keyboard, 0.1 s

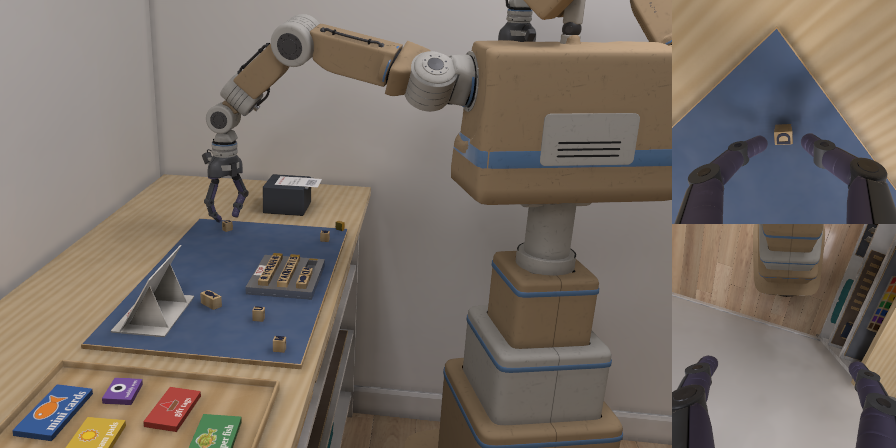R 448 278 1794, 0 100 0, -99 0 -13, 126, tips 0 -74 146, 0 74 147. L -250 579 1617, 0 100 0, 71 0 71, 33, tips 0 25 146, 0 -24 146. Base. Camera 629, 1 35 94, 100 -2 0

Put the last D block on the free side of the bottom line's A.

L> f4 s1 x8
